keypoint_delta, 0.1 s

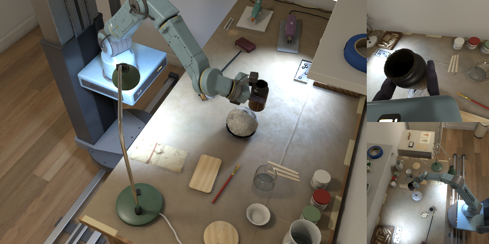R 239 846 824, 91 41 -1, -2 0 -100, 56. Base. Camera 1100, -1 76 65, 100 2 0

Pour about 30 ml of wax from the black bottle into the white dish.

R502500494500500494500500506 B500500500
